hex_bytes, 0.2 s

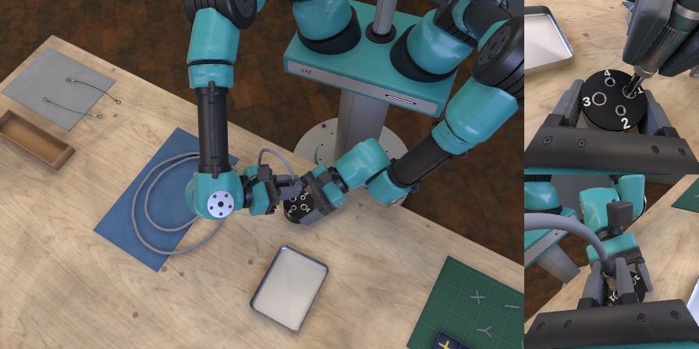R -2 870 424, 92 32 23, 24 0 -97, 15. L 10 955 414, -83 38 -40, -43 0 90, 69. Camera 979, -7 88 46, 100 8 0

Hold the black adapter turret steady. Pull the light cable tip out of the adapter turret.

7BF7FE813800800800ED9800800800800800800677
